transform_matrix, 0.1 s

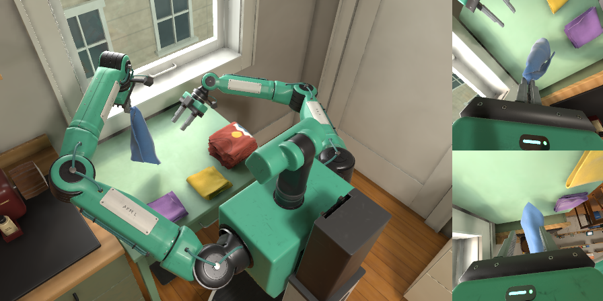R 670 -58 928, -1 80 -60, -100 -1 0, 51. L 680 128 1104, 18 -9 -98, -63 76 -19, 4. Base. Camera -249 470 1912, 51 -44 -74, -64 -77 1
right matrix: 0.007 -1.000 -0.009 0.670 -0.600 -0.011 0.800 -0.058 -0.800 0.000 -0.600 0.928; gripper: 0.051
left matrix: -0.758 -0.626 0.184 0.680 -0.647 0.757 -0.092 0.128 -0.081 -0.189 -0.979 1.104; gripper: 0.004
base: 0.000 0.000 0.000

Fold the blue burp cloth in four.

right matrix: 0.007 -1.000 -0.010 0.668 -0.601 -0.012 0.799 -0.057 -0.800 0.000 -0.601 0.928; gripper: 0.048
left matrix: -0.675 -0.717 0.177 0.682 -0.737 0.670 -0.096 0.132 -0.050 -0.195 -0.980 1.104; gripper: 0.006
